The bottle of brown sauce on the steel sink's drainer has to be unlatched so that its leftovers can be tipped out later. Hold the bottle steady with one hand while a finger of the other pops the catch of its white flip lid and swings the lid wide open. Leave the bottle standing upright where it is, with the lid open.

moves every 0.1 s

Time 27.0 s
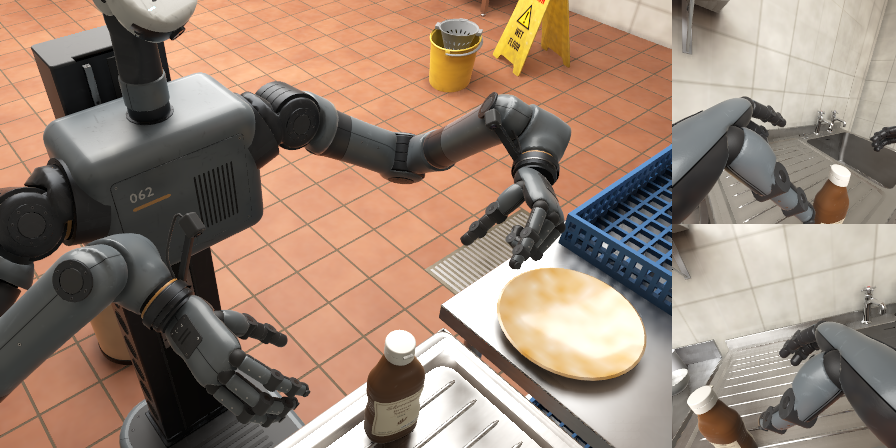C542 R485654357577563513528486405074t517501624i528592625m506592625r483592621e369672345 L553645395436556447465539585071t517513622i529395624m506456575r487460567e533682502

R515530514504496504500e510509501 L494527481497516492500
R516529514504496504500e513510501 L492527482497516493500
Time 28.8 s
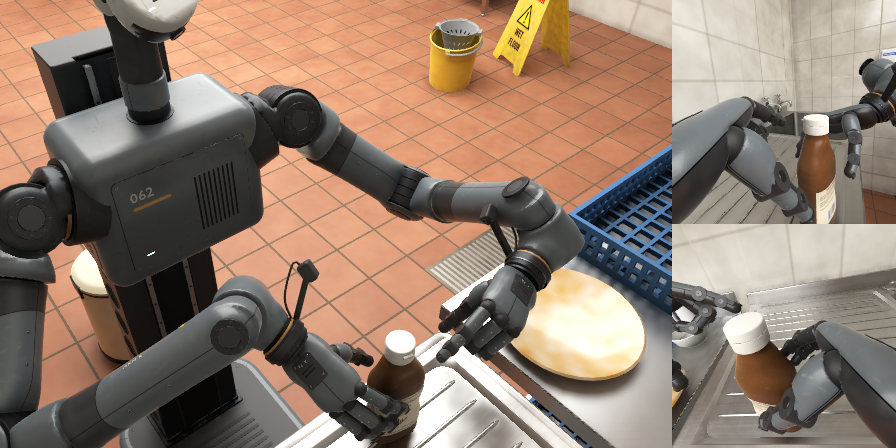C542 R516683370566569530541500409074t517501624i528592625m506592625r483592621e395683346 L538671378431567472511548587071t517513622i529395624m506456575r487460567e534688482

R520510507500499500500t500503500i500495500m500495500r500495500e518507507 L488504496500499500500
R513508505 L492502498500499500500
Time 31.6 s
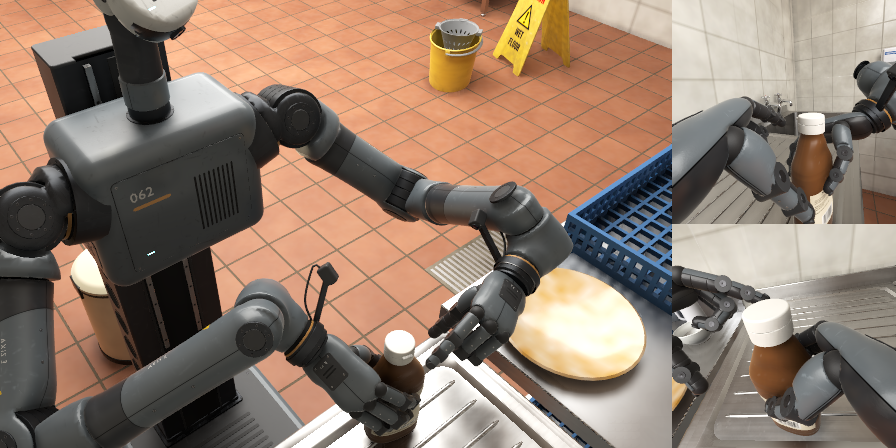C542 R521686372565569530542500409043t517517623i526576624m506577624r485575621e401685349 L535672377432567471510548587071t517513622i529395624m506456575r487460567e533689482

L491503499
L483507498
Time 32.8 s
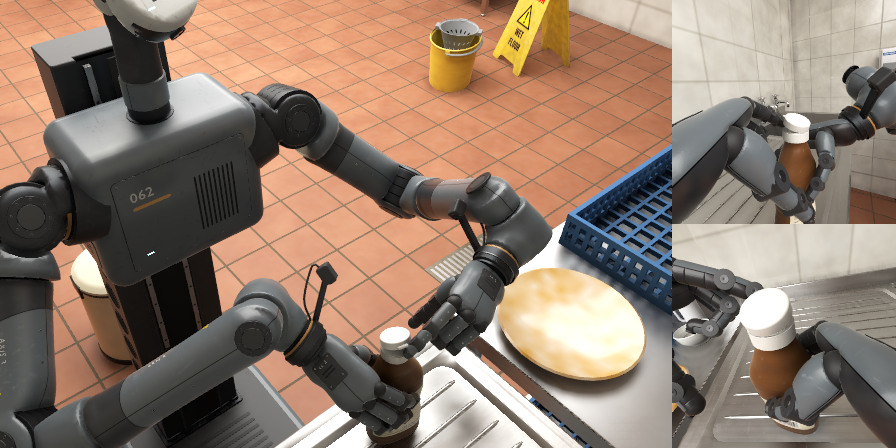C542 R521686372566569530542500409043t517517624i526575625m506577624r485575621e401685349 L528668379432567471510547588071t517513622i529395624m506456575r487460567e532690486

L498490505500501500500
L497490507500502500500
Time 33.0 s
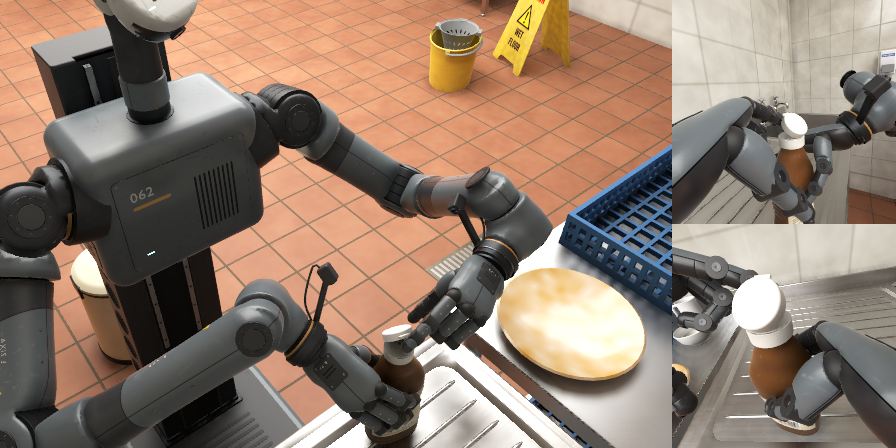C542 R521686372566569530542500409043t517517624i526576625m506577624r485575621e401685349 L527666380431567472510547588071t517513622i529394623m506456575r487460567e532689486

L497489508500504500500
L497489510500504500500
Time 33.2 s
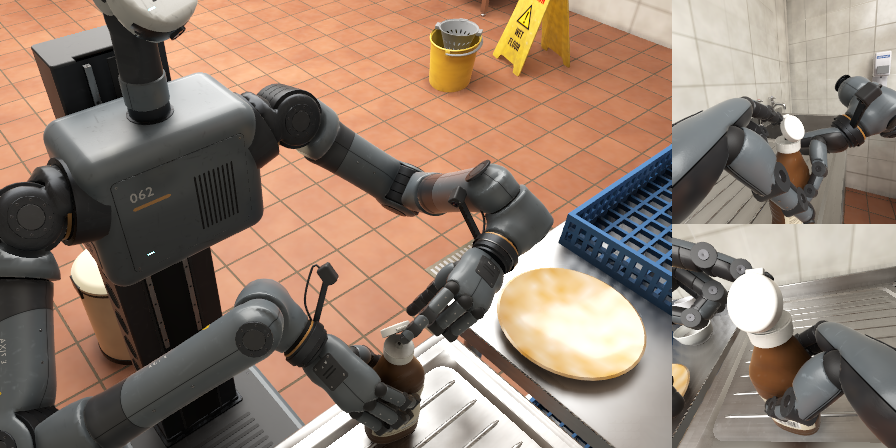C542 R521686372565569530542500409043t517517624i526576625m506577624r485575621e401685349 L527664382431567473512547587071t517513622i529394623m506456575r487460567e533689486

L496491512500504500500i500501501
L495494513500505500500
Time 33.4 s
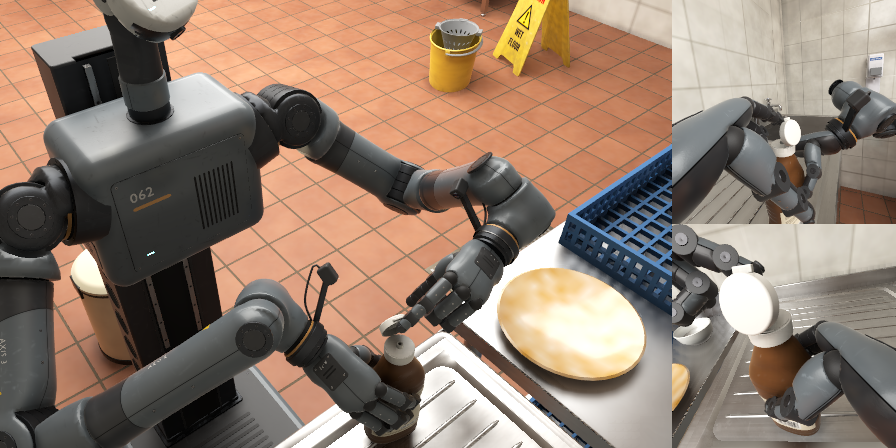C542 R521686372565569530542500409043t517517624i526576625m506577624r485575621e401685349 L526662384430567475515547587072t517513622i529394623m506456575r487460567e533688487

L495497513500505500500
L495499513500505500500
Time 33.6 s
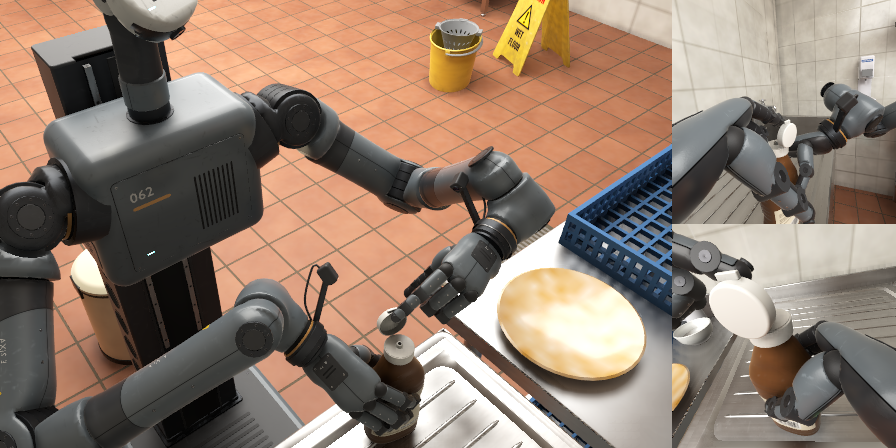C542 R521686372565569530542500409043t517517624i526576625m506577624r485575621e401685349 L525661387429567478518547586071t517513622i529395624m506456575r487460567e533688487

L495502513500506500500
L496504513500505500500
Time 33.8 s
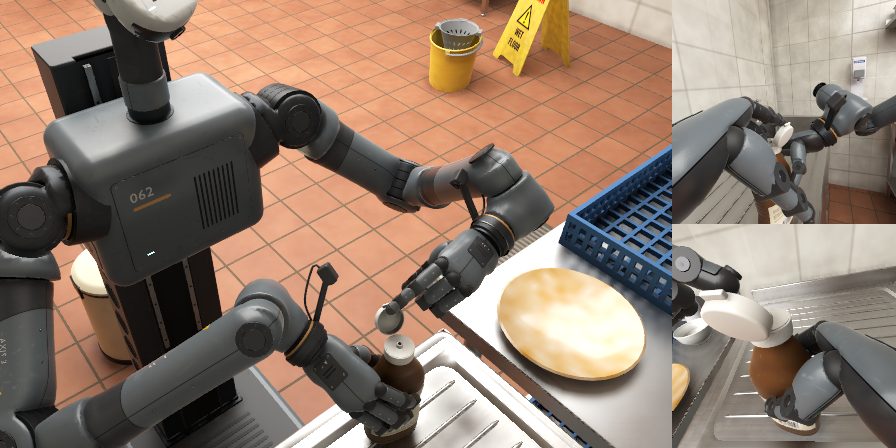C542 R521686372565569530542500409043t517517624i526576625m506577624r485575621e401685349 L524662390429567481522547585071t517513622i529395624m506456575r487460567e533688488

L496508512500505500500
L496508510500504500500
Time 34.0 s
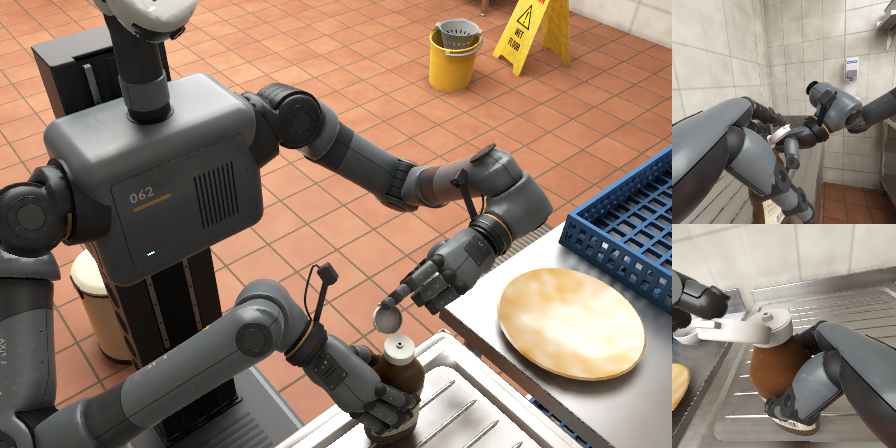C542 R521686372565569530542500409043t517517624i526576625m506577624r485575621e401685349 L523663393428567483525547585071t517513622i529395624m506456575r487460567e532689490

Rt504525494i499487497 L499500505
Rt504528493i499485497 L504490502
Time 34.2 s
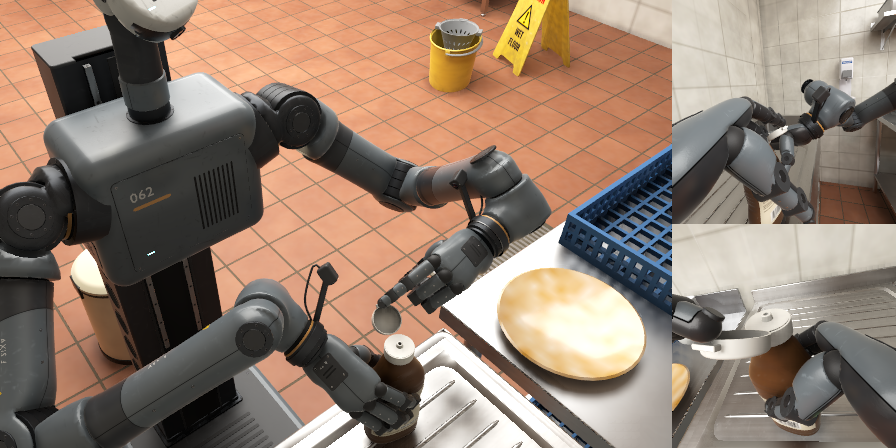C542 R521686372565569530542500409043t517517624i526576625m506577624r485575621e401685349 L523664394427567484526548584071t517513622i529395624m506456575r487460567e531690490

L511482502
L515479503500499500500
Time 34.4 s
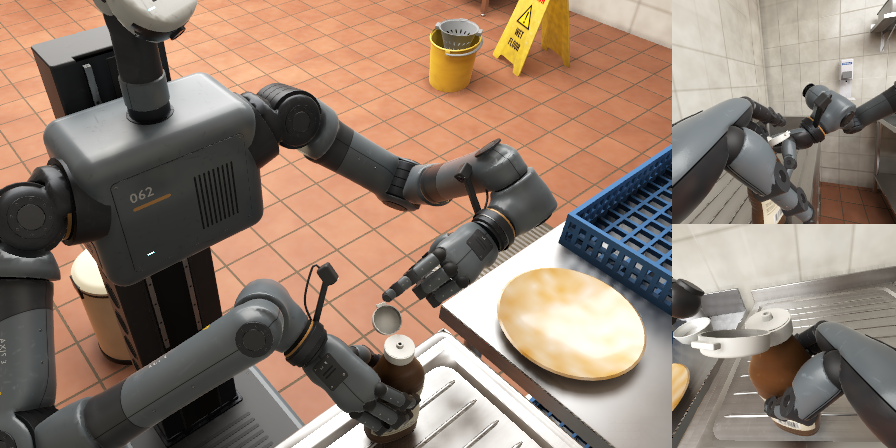C542 R521686372565569530542500409043t517517624i526576625m506577624r485575621e401685349 L525660395428567484526547584071t517513622i529395624m506456575r487460567e533688489

L510485503
L503494502500499500500
